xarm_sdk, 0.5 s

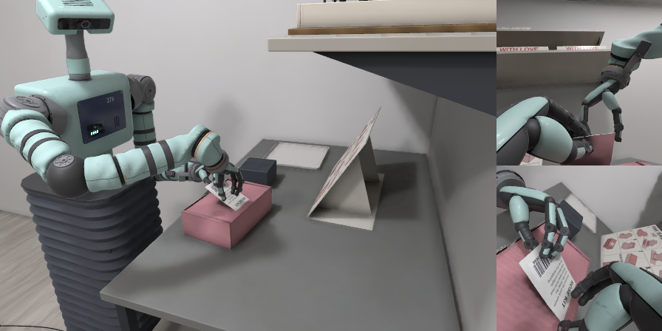R 545 -44 131, 0 -1 -100, 27 96 -1, 30, tips 12 18 104, 18 60 105, 3 60 105. L 475 2 128, 66 -67 -34, -60 -20 -78, 0, tips 13 -36 104, 17 -45 105, 3 -50 104. Base. Camera 951 -812 578, -38 84 -39, 92 40 -3
right.set_servo_cartesian([544.6, -43.9, 130.8, -179.7, -0.1, 164.3])
right.set_gripper_position(313)
right.move_thumb(12.2, 18.0, 104.2)
right.move_index(18.1, 60.3, 105.5)
right.move_middle(3.3, 60.3, 105.0)
left.set_servo_cartesian([475.0, 2.5, 128.0, -113.5, -32.2, -122.2])
left.set_gripper_position(0)
left.move_thumb(12.7, -35.6, 103.8)
left.move_index(17.4, -44.5, 105.0)
left.move_middle(3.4, -49.8, 104.3)
base.move(0.0, 0.0, 0.0)

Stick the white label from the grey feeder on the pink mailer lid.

right.set_servo_cartesian([544.7, -5.8, 92.4, -180.1, 0.0, 163.9])
right.move_thumb(12.3, 18.0, 104.7)
right.move_index(18.0, 60.8, 105.3)
right.move_middle(3.1, 60.2, 104.9)
left.set_servo_cartesian([467.1, 4.1, 105.8, -111.6, -31.3, -123.2])
left.move_thumb(12.8, -38.2, 103.6)
left.move_index(17.2, -42.5, 104.0)
left.move_middle(3.3, -49.3, 104.1)
base.move(-0.2, -0.2, 0.0)
